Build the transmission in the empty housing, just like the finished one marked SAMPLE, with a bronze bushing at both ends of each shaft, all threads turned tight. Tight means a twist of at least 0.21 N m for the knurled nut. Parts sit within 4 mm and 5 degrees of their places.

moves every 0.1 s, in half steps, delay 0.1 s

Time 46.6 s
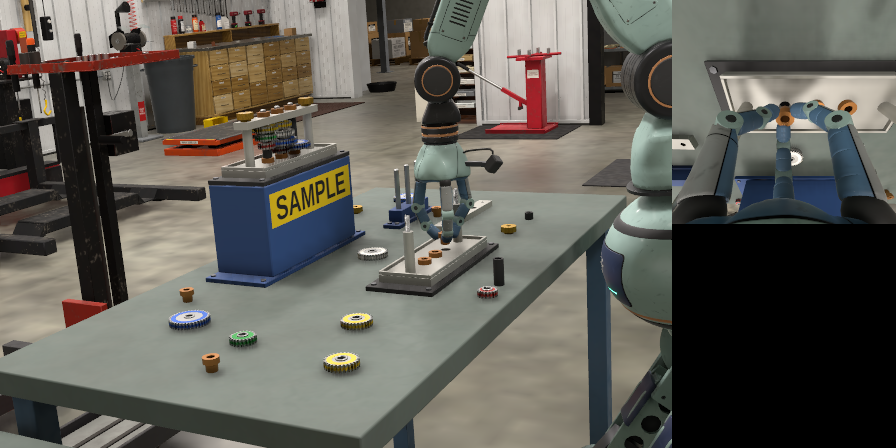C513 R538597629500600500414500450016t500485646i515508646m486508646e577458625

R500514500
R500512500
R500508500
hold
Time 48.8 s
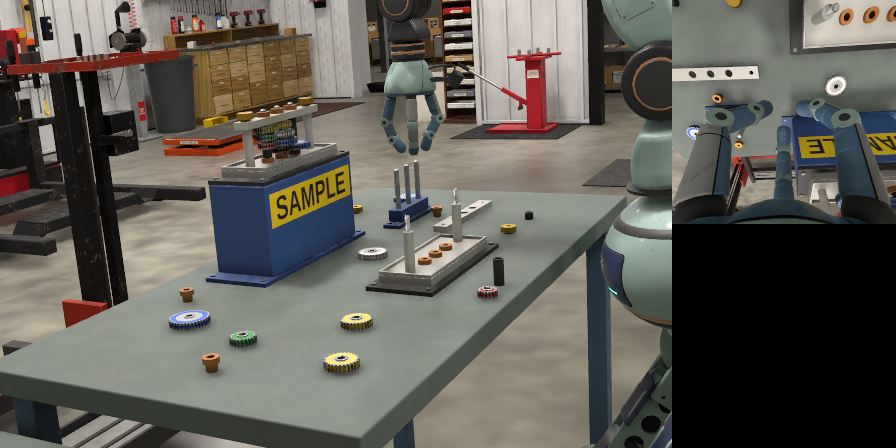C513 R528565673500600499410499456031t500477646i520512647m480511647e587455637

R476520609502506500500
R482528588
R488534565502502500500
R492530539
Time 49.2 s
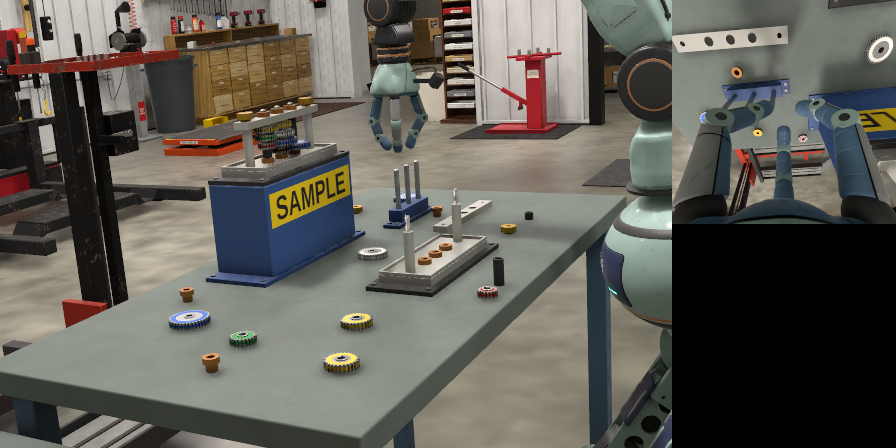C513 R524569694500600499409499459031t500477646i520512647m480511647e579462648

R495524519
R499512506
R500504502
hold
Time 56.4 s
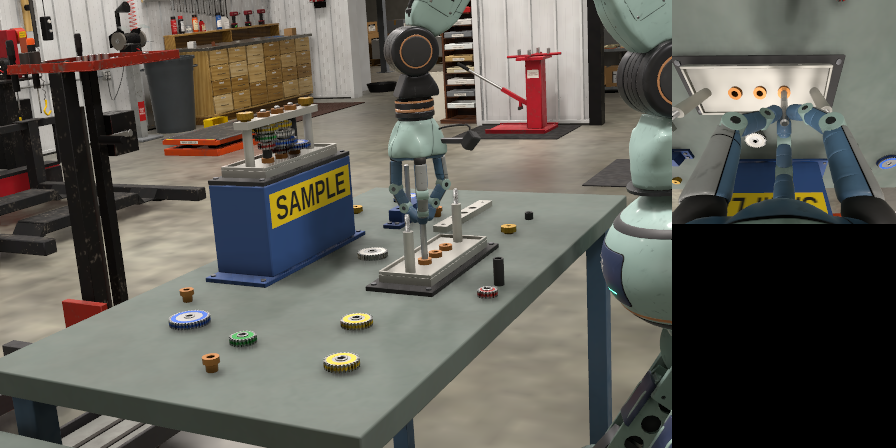C513 R527583611500600500413500450008t500488647i511506647m491506647e583455618

R500462500t500489499i509505499m489506499
R500446506t500489500i509505500
R501446527t500493500i506504500
R501458554
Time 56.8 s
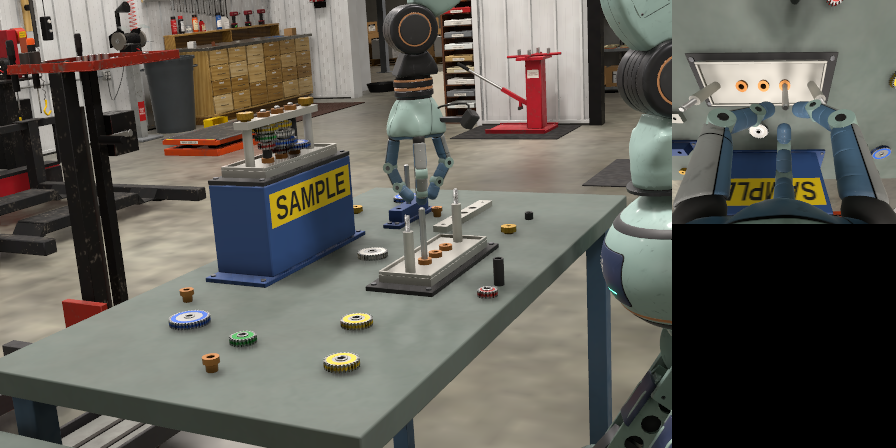C513 R527573613500600500413500450028t500477646i519511646m482511646e591452620

R500468582500502500500
R500474605502504500500
R500480622502504500500
R500484630502506500500
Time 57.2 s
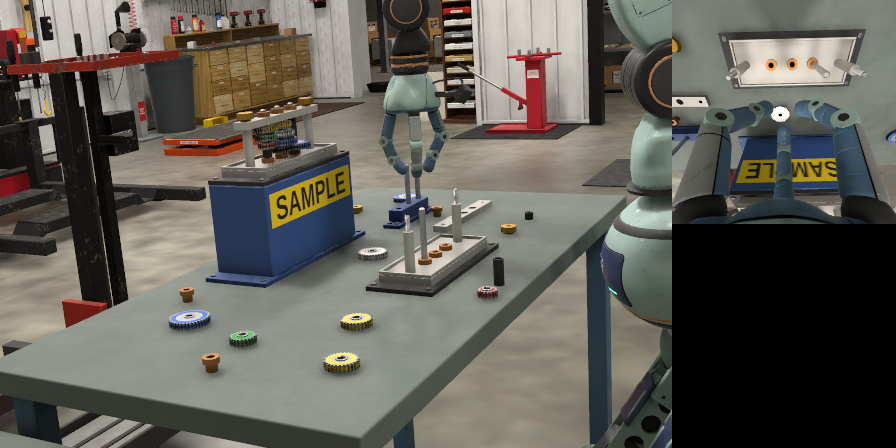C513 R527567635500600499412499452030t500477646i520512646m480512646e594451624

R501488632502506500500
R502492630502506499500
R501496632502506499500
R502500630502506499500
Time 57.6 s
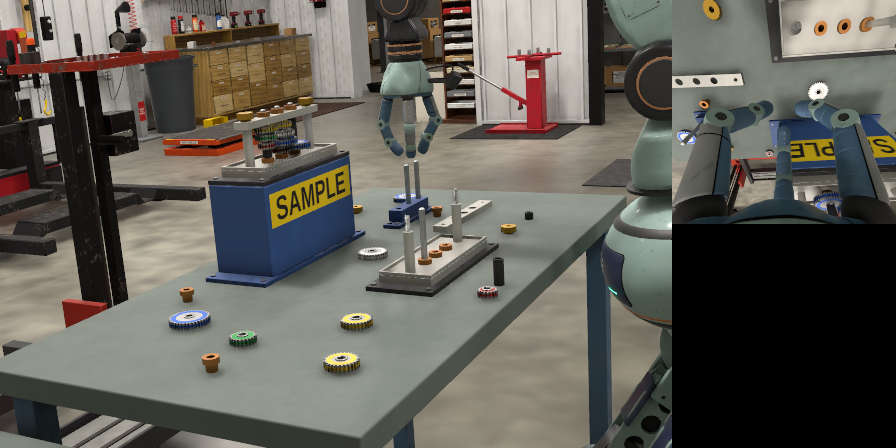C513 R528564663500600499410499456030t500477646i520512646m480512646e591453631

R501504632502506500500
R502510630502506500500
R503516627
R501522616504504499500
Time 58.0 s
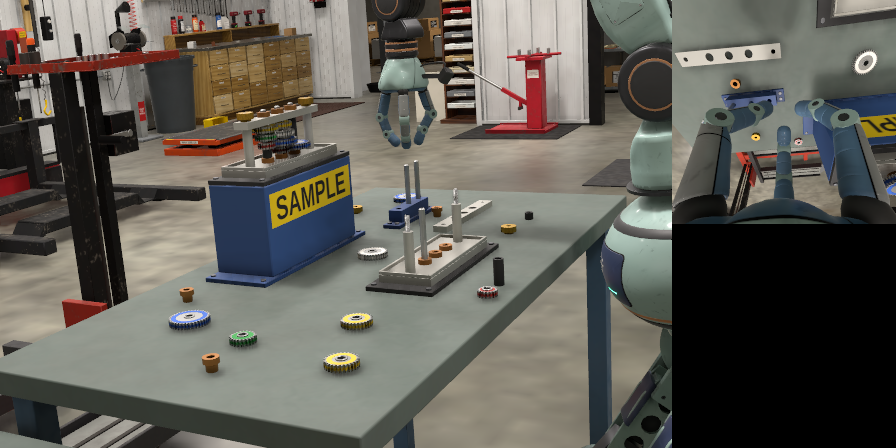C513 R528566691500600499409499460030t500477646i520512646m480512646e584458644

R500526597
R500530572502502500500
R501528544502502500500
R501522521
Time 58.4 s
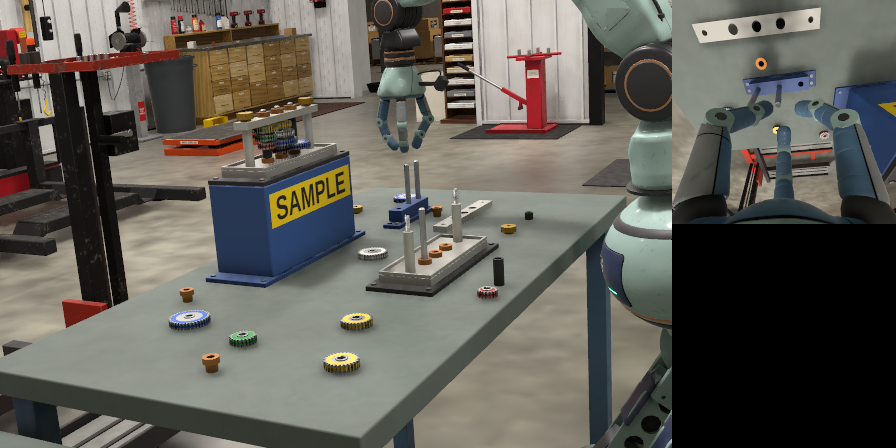C513 R529572707500600499408500462030t500477646i520512646m480512646e579464654

R500512508
hold
hold
hold
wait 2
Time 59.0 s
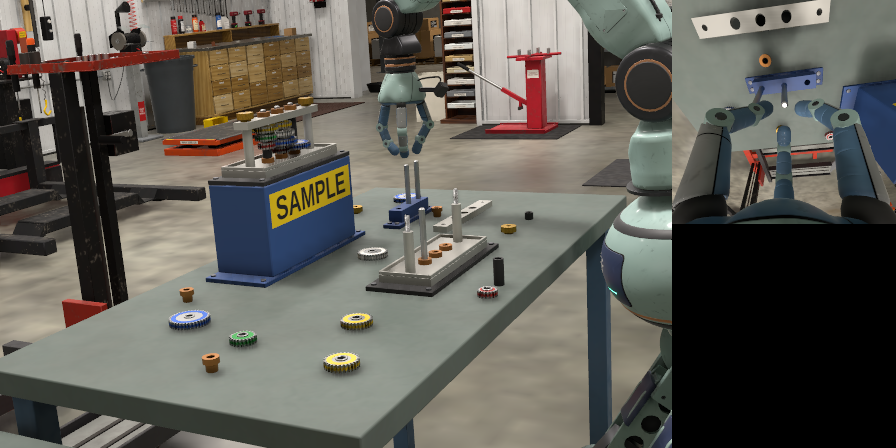C513 R529573708500600500408500462030t500477646i520512646m480512646e579465654

hold
R500522498t500504500i496498500m503498500
R500542498
R498542500t500504500i496498500m503498500
R500534500t500504500i496497500m504498500
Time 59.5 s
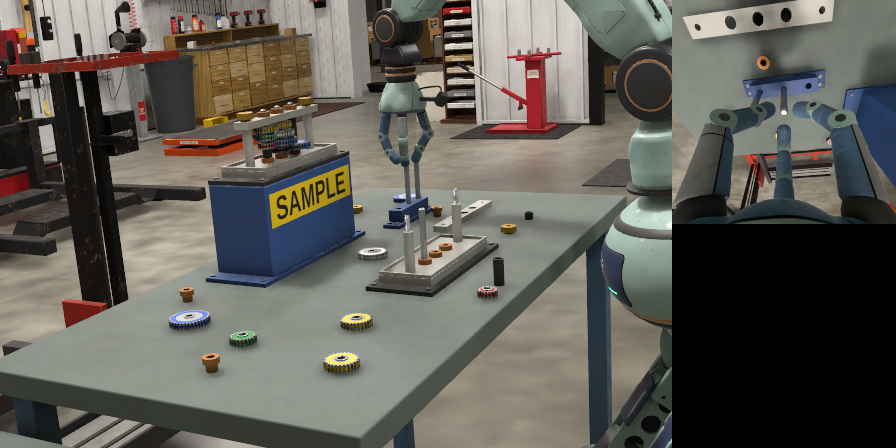C513 R528580708500600500408500462023t500481646i516510646m483510646e577467656

R500522498t500504500i496497500
R500514498t500504500i496497500m504498500
R500506500t500504500i496497500m504498500
Rt500504500i496498500m504498500
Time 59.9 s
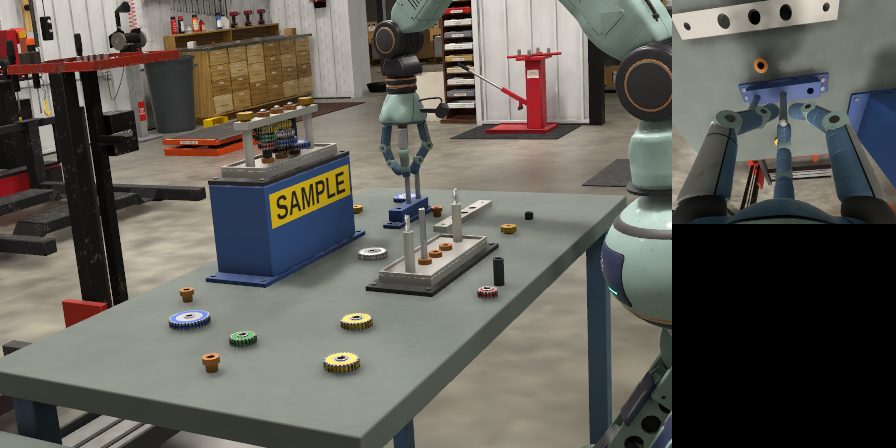C513 R528583708500600500408500462013t500486646i512507647m487508646e576469657

Rt500504500i496498500m504498500
Rt500504500i495498500m504498500
Rt500499500i499499500m500499500
Rt500504498i493496496m506496496
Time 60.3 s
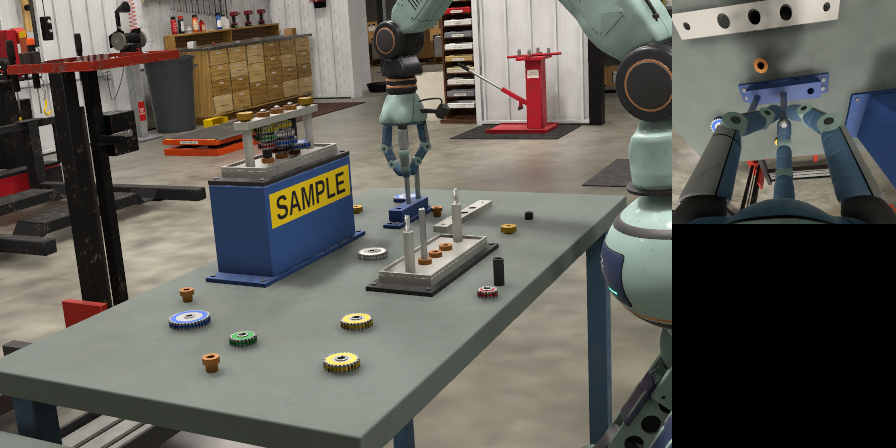C513 R529583708500600500408500462008t500488647i509505648m489507647e576469657

Rt500509495i488493491m512493492
R500498500t500513493i484491489m516491490
R500490500
R500480500i486492491m515492491
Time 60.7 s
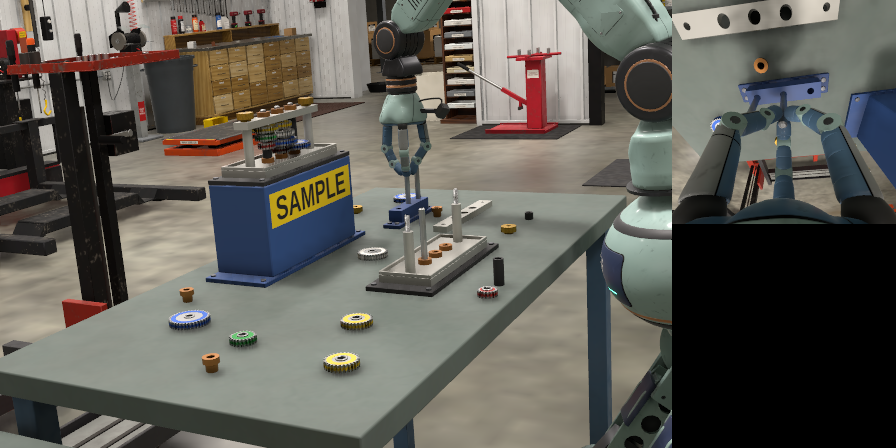C513 R528582708500600500408500462004t500490646i508504646m490505646e576468657

R500464500
R500452498
R501452482
R502462459
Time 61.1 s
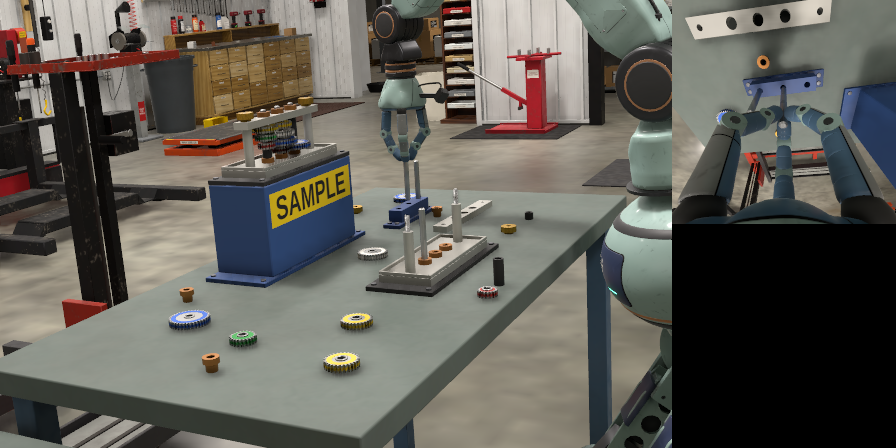C513 R529573706500600500408500462004t500490646i508504646m490506646e579464653

R502474435500498500500
R504484412498496500500
R504492394498494500500
R505496386500494500500
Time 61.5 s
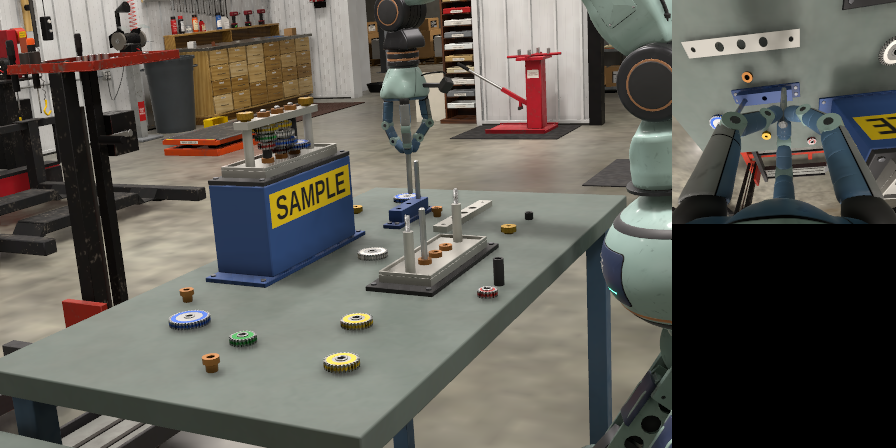C513 R529570688500600500409500459004t500490646i508504646m490506646e584458643

R504500381500494500500
R506502380498494500500
R506504380498494500500
R506506380498494500500
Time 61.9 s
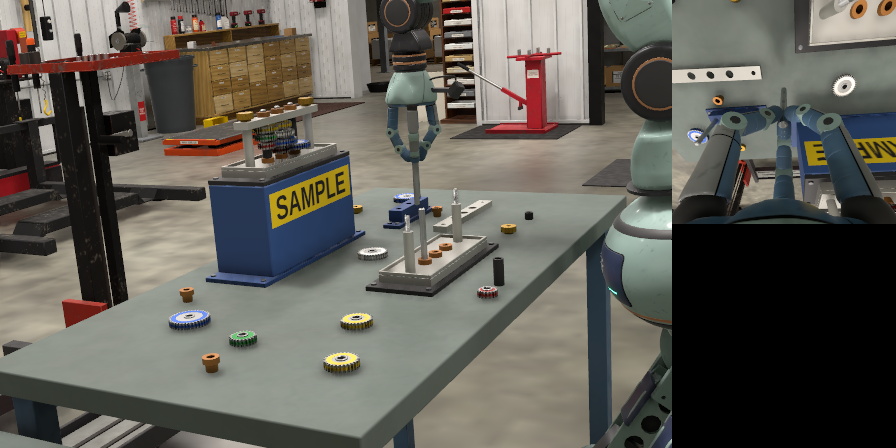C513 R530570662500600501411500455004t500490646i508504646m490506646e590453631

R505506377498494500500
R504506381498494500500
R504506387496494499500
R504506396
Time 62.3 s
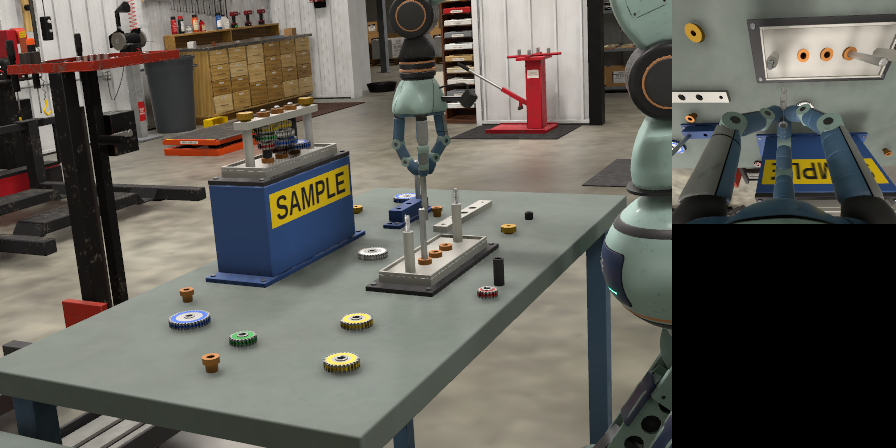C513 R531571637500600501413500451004t500490646i508504646m490506646e594451624

R503506414498496500500
R503504433
R503504455m514491491
R501502473
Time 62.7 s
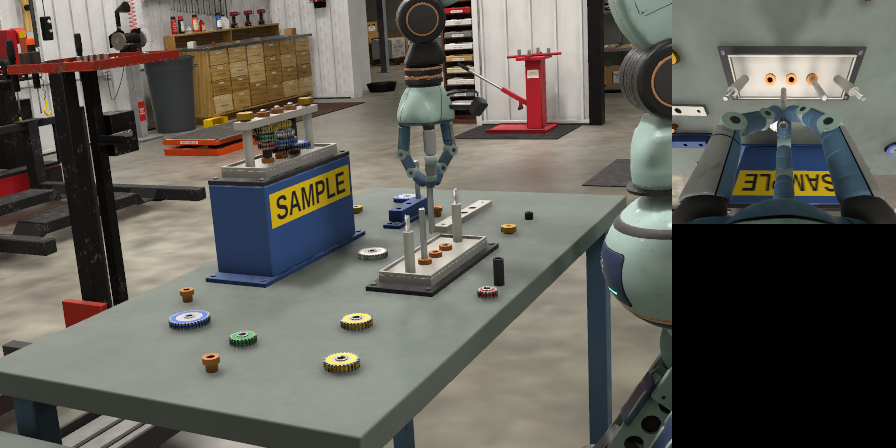C513 R532572622500600501414501450004t500490646i508504646m490506646e595450621

R499500487
hold
R500500500
hold
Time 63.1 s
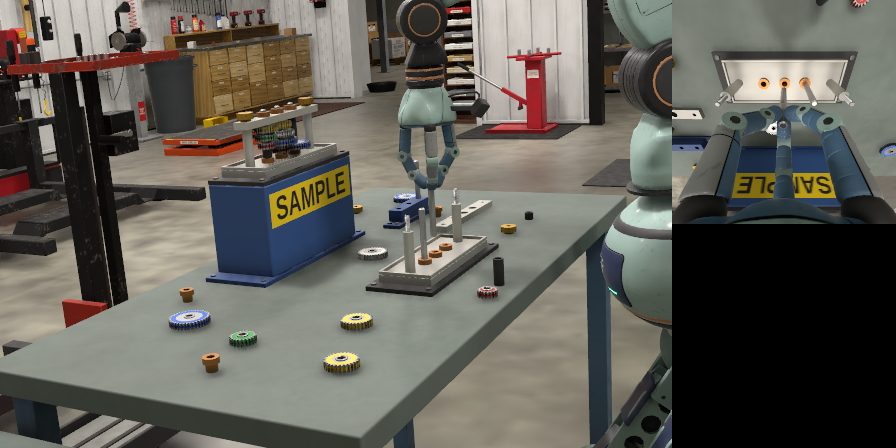C513 R532573620500600500414500450004t500490646i508504646m490505646e595451621

hold
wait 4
R500508498
R501514496
R501520496
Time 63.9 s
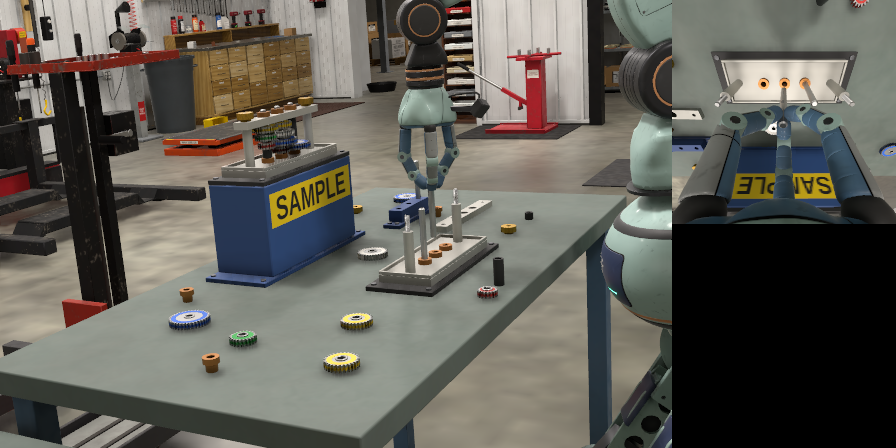C513 R532574620500600500414500450004t500490646i508504646m490505646e594451621

R500522498
R500522500
R500520500
R500520498
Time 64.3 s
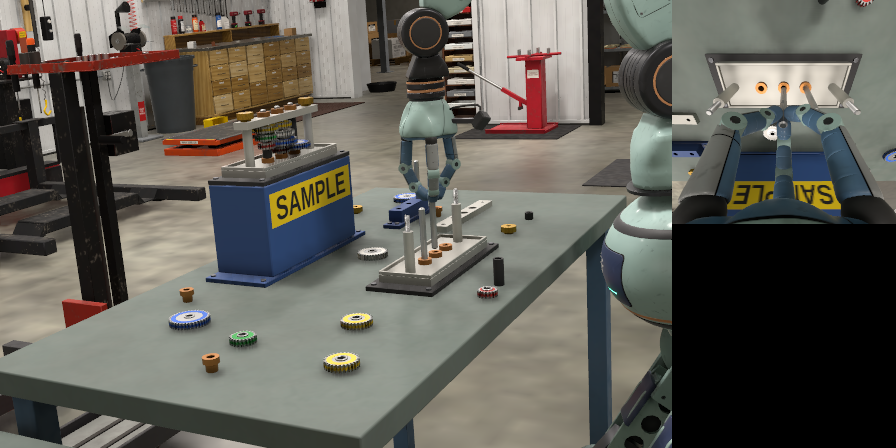C513 R532578620500600500414500450004t500490646i508504646m490505646e590452621

R500522498
R500522500
R500516500
R500508500
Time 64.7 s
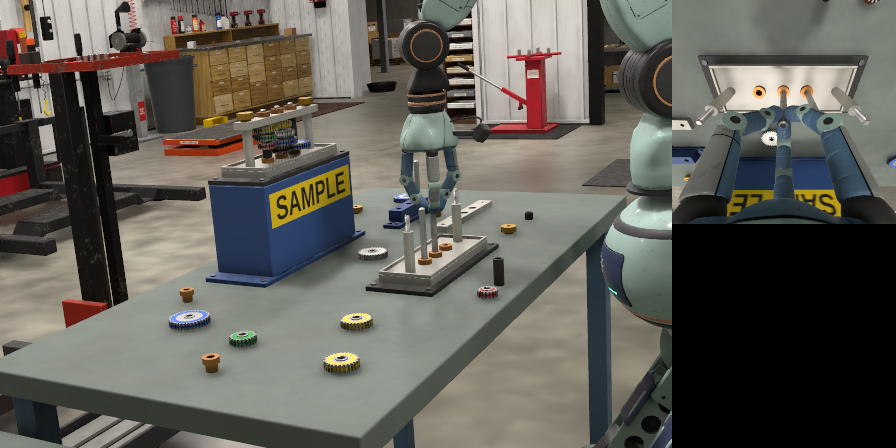C513 R532583619500600500414500450004t500490646i508504646m490505646e587454621

R500502500
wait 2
Rt500506497i493496496m507495496
R500498500t500501500i499500500m501500500
R500492500t500498500i502501500m498501500
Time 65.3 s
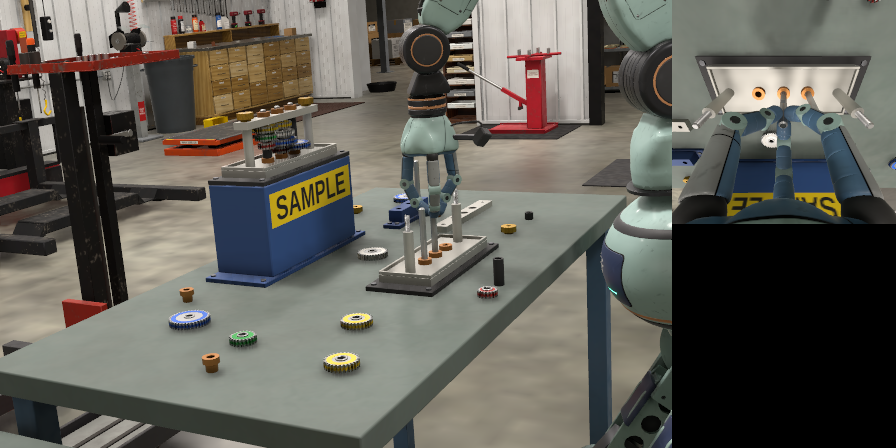C513 R532584619500600500414500450005t500489646i508504646m490506646e587454621

R500482500t500496500i503502500m497502500
R500464500t500490500i510506500m491505500
R500450502t500490500i510506500m491505500
R502450517t500493500m494503500
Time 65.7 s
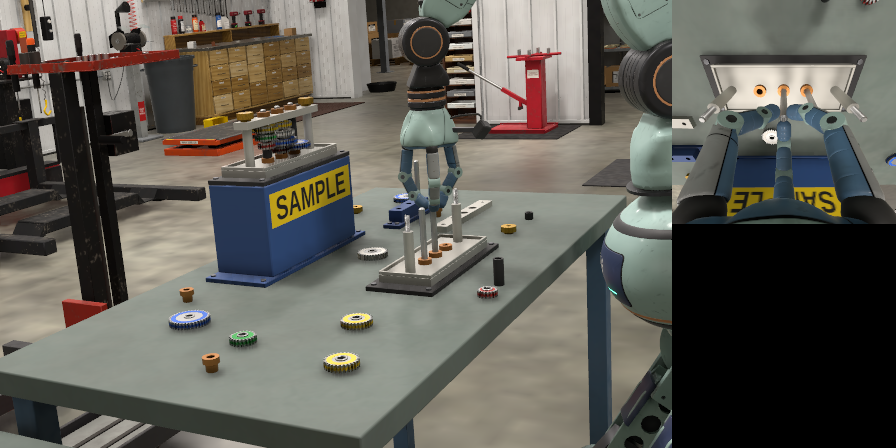C513 R532578619500600500414500450019t500482646i514508646m485509646e592451621

R500458539i503502500
R500466566
R500474589
R502478606500500500500
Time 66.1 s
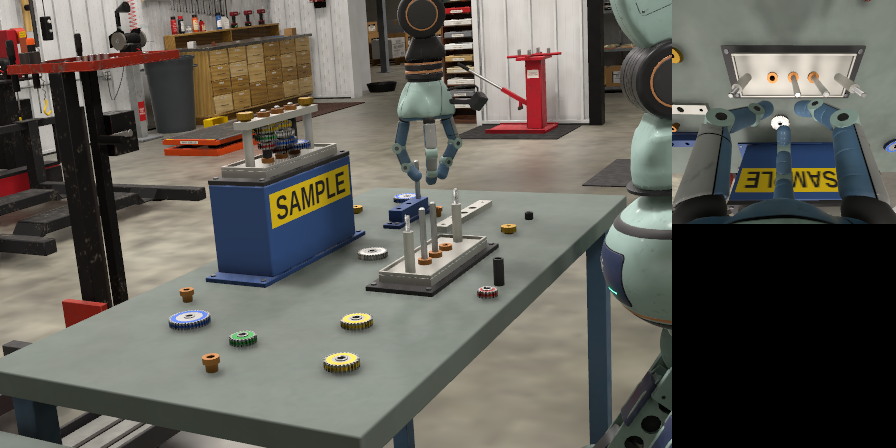C513 R532569630500600500414500450029t500477646i519511646m481511646e597450623

R501482616
R502488622
R500490622
R500494620
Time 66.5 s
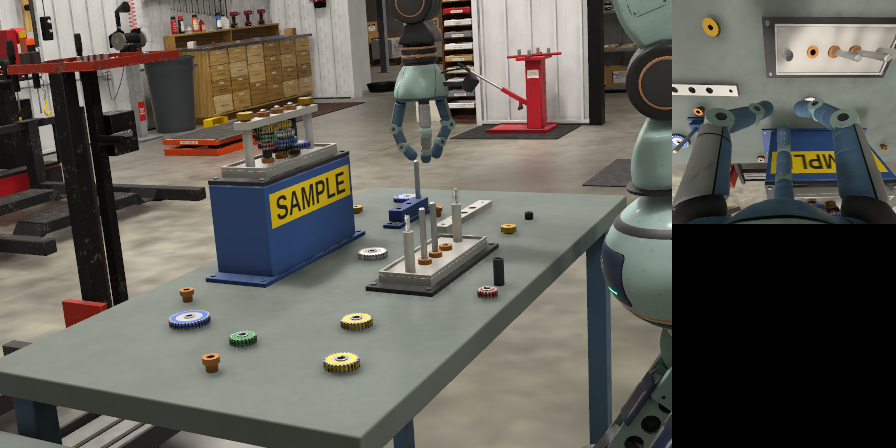C513 R533565655500600499414499450029t500477646i519511646m481511646e595451629

R502496622
R502500622
R502504622
R502508620
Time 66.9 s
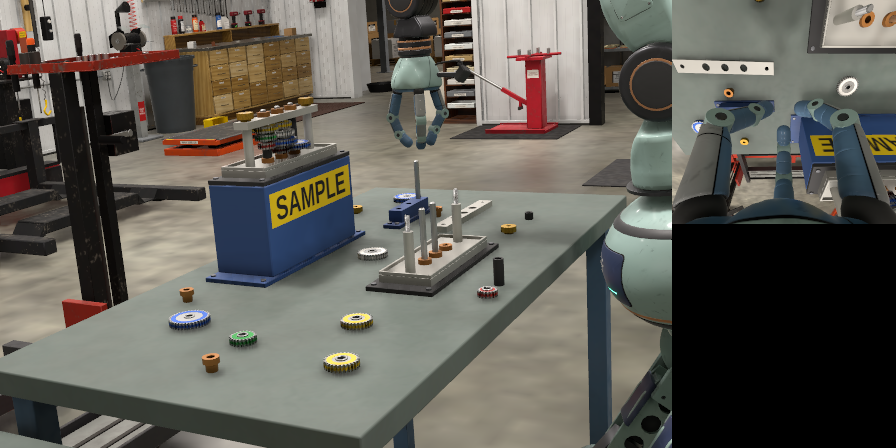C513 R533564681500600499414499450029t500477646i519511646m481511646e589455639

R502510622
R500516614
R501522601
R500528581
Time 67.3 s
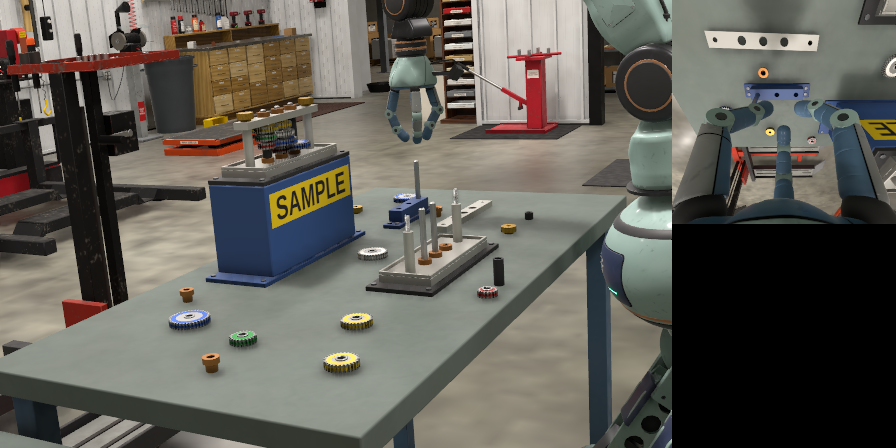C513 R534567706500600499414500450029t500477646i519511646m481511646e583462653

R501528560
R501526535
R500520516
R499512506
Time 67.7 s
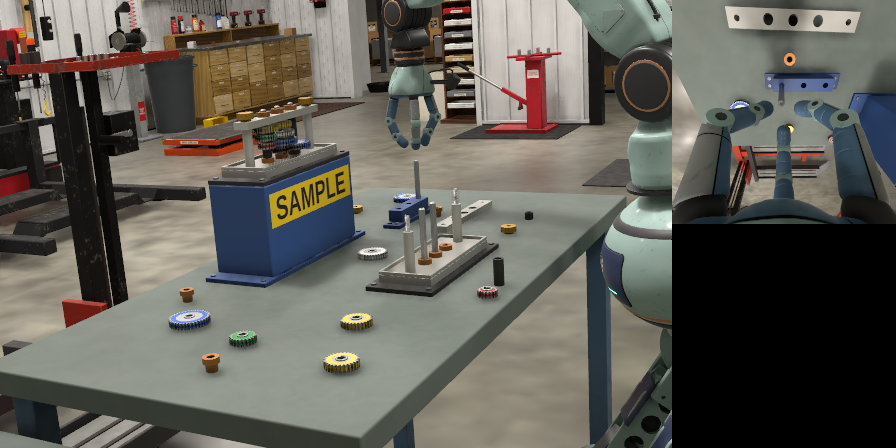C513 R534572717500600499414500450029t500477646i519511646m481511646e580467659

hold
R500500500
hold
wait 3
R500520498t500504500i496498500m503498500
